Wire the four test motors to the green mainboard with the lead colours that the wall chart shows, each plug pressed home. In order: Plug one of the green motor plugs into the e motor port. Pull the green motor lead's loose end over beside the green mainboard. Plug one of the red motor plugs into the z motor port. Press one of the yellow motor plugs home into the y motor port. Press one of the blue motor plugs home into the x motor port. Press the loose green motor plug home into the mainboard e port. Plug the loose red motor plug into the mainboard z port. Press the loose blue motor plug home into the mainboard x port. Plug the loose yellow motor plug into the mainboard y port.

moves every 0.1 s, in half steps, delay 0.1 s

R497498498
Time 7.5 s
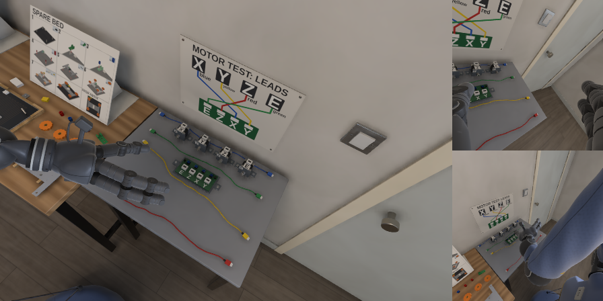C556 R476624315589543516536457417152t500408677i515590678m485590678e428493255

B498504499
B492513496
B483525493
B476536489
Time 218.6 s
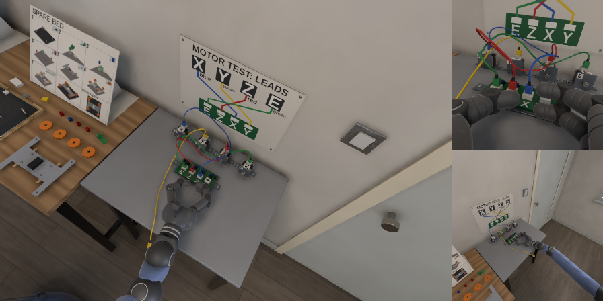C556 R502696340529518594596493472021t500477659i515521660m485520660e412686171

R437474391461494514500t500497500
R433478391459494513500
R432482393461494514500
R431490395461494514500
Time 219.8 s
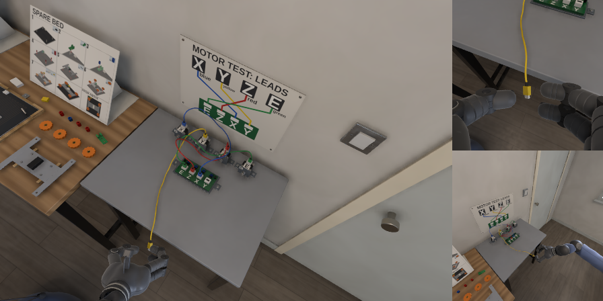C556 R470700286511576564599499484030t500473659i515526660m485525660e432668127

R498498499
hold
R497498501499500497500t500502500
R494502506495504490500t500501500i500498500m500499500
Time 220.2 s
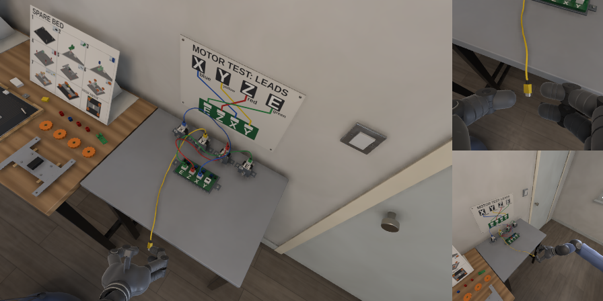C556 R470700286511577563599499484030t500474659i515526660m485525660e434668127

R491504511486508480500
R492506514482510475500
R492508514481510477500e471520520
R491506511485508482500
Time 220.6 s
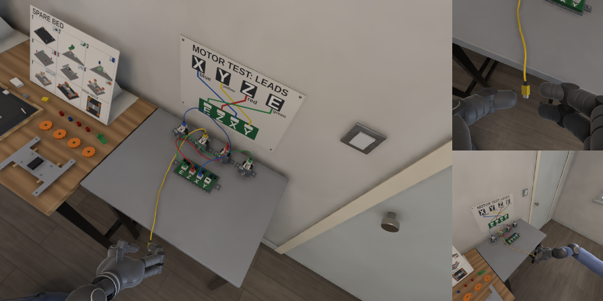C556 R469702289526580554596482479028t500474659i515524660m485524660e428672133

R492504509491508485500e521488489
R493502507492506486500
R492502505491506488500e612452482
R493500507493504489500e630444498
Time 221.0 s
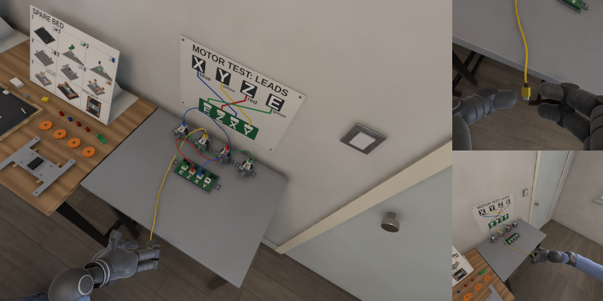C556 R469703291537581547593471476027t500474659i515524660m485524660e439667131

R492500509496502491500e626446512
R496502502495502492500e617446520
R491502506495502492500e611448537
R483500513497502493500e607448556
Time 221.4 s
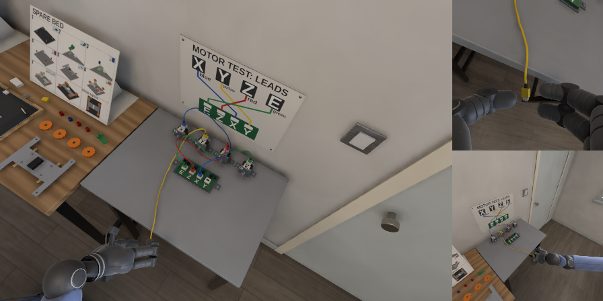C556 R469704292543580543590464476027t500474659i515524660m485524660e469654137

R487502506494504494500e603444561
R493502500494504494500e589444557
R485502505496502495500
R474502508495500497500
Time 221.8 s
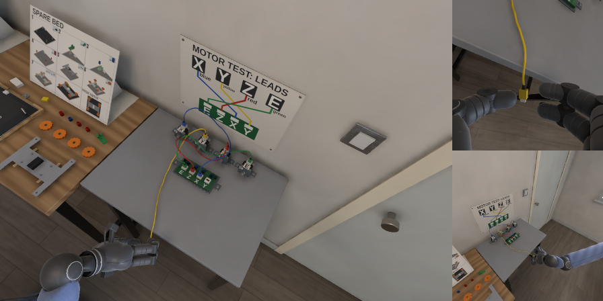C556 R469705292548579539588459474027t500474659i515524660m485524660e494638154

R484500504496502495500
R489502498494502494500
R492502498494502494500
R485502502495502497500
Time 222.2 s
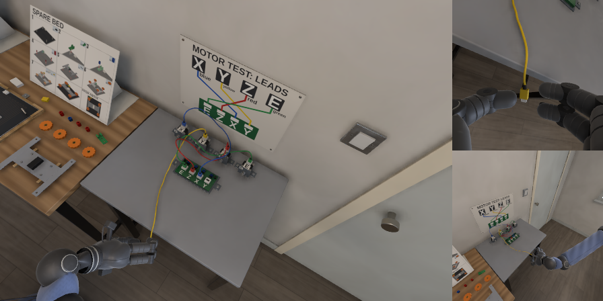C556 R469705292552577536585455474027t500474659i515524660m485524660e504628165

R485502502495502497500
R492500502494502494500e506496529
R492502502493504493500
R492504505490506489500
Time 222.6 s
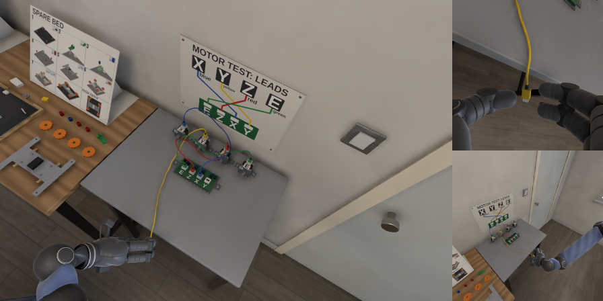C556 R468706293555577533583451475027t500474659i515524660m485524660e509624175

R491506506488506486500
R496502507491506488500
hold
R495498497
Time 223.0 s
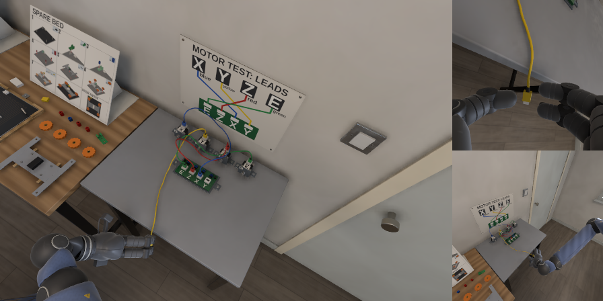C556 R468708295563573525578442474027t500474659i515524660m485524660e511621189

hold
hold
R503504502
R512514507
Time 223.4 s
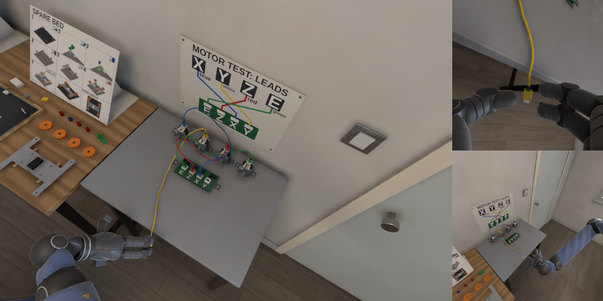C556 R468708294563574525578443475027t500474659i515524660m485524660e510622188

R516518508t500501499i500499500
R515518507t500505498i500496499m500496499
R511512505t500501500i500499500m500499500
R508508502t500505498i500496498m500496498
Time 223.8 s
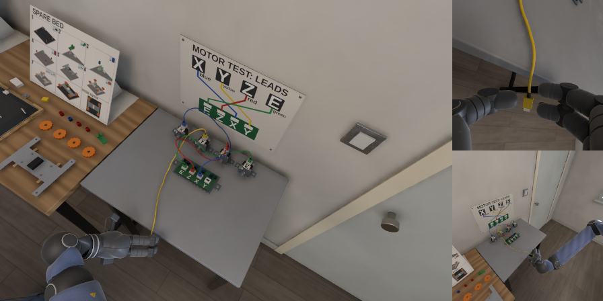C556 R471712296563574525578443475023t500477657i515522660m485523659e509624187

R502504501t500500501i500499500m500499500
Rt500503499i500496499m500497499
Rt500498501i500502501m500501501
Rt500498501
hold
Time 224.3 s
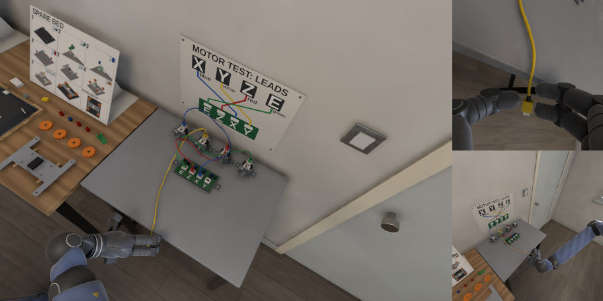C556 R472713296563574525578442475019t500479657i515519659m485520659e509624186

Rm500501501
hold
R497498498
hold
R497496498
R497496498
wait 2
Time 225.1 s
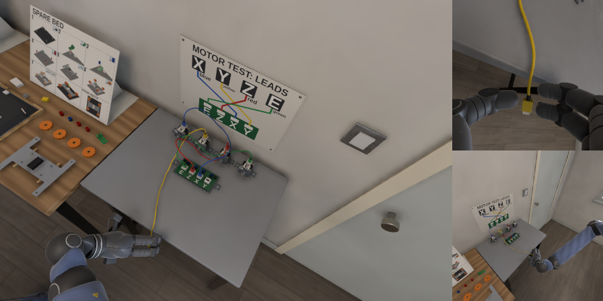C556 R472713296563574525578443475023t500477658i515522660m485522660e509624186

R498498499
R500500500t500505500i500496500m500495500
hold
R497498501t500505500i500496500m500495500
Rt500503500i500496500m500495500
Rt500503500i500496500m500495500
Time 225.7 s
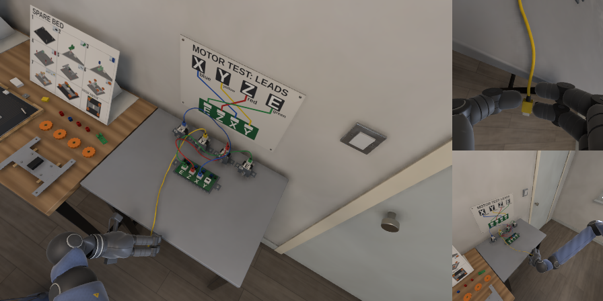C556 R473713296563574525578443475014t500481658i515518660m485518660e509625186

Rt500503500i500496500m500495500
Rt500498500i500496501m500500499
Ri500496501m500501500
Ri500495500
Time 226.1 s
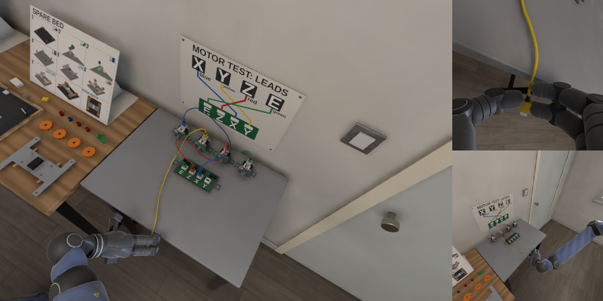C556 R473713296563574525578443475009t500482659i515513660m485515660e509625186

Ri500495500
Ri500494500
Ri500495500
Ri500494500
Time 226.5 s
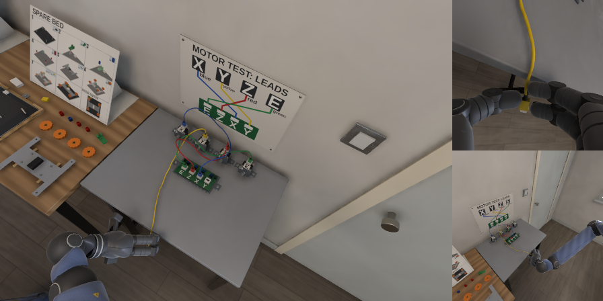C556 R473713296563574525578443475008t500481659i515508661m485515660e509625186

Rt500504499i500499499m500498499
Rt500506498i500499498m500496498
Rt500507498i500498498m500494498
Ri500497498
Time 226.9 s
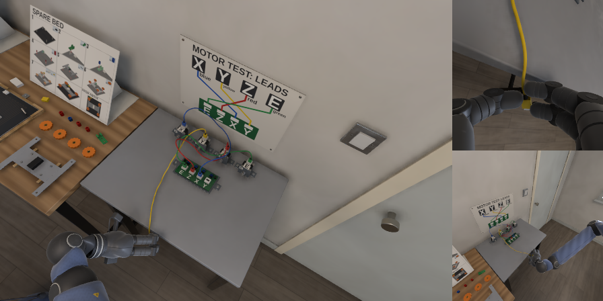C556 R473713296563574525578443475004t500483658i515505660m485514660e509625186

Rt500505497
Rt500506497m500495498
Ri500497499
hold
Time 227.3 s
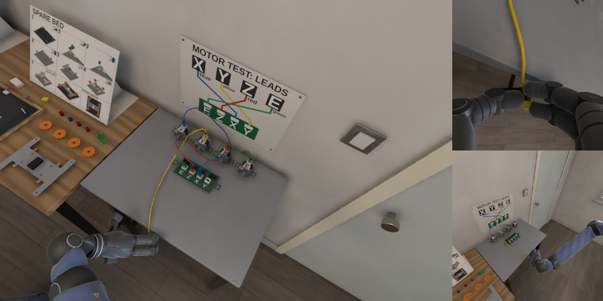C556 R473713296563574525578443475003t500484659i515505659m485513660e509625186

hold
Rt500502498i500502500m500499499
Rt500497498i500511500m500504499
Rt500493499i500516500m500508500
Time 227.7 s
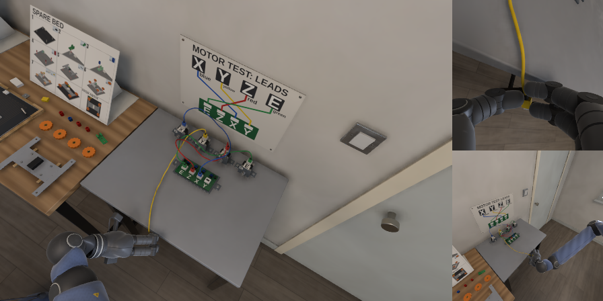C556 R473713296563574525578443475003t500484659i515505660m485513660e509625186

Ri500515500m500508500
Ri500508501
Rm500502500
Ri500501500
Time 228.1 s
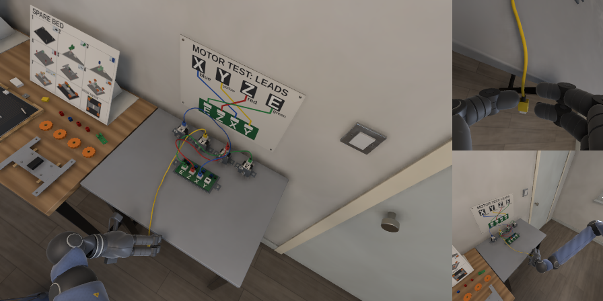C556 R473713296563574525578443475021t500477658i515521660m485521660e509625186

hold
R498500499
R500500500
hold
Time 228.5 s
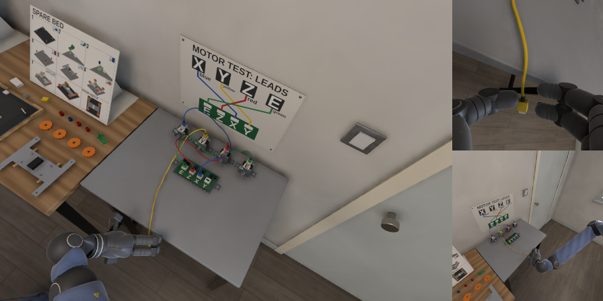C556 R473713297563574525578443475022t500477658i515522660m485521660e509625186

hold
R496498500501500498500
R493498500503498495500e512482512
R493500500506496494500e523464528
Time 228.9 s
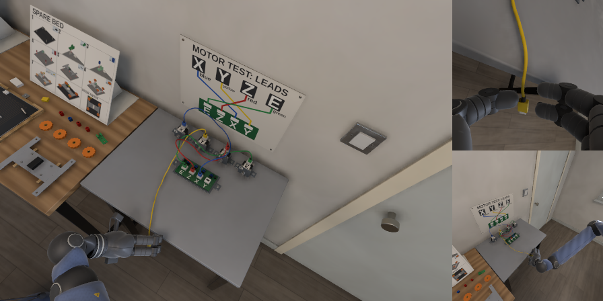C556 R473714297563573526577442474022t500477658i515522660m485521660e510623188

R496500500506496494500
R493500500508496495500
R492500498508496495500
R495500497506496494500
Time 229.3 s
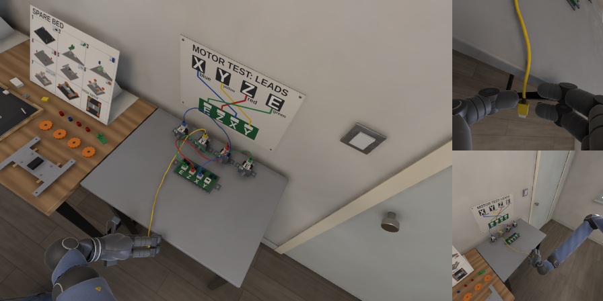C556 R472714297566568532575440474022t500477658i515522660m485521660e516610202

R495500497506496494500
R493502500507496493500
R493502500507496493500
R496500500506498494500
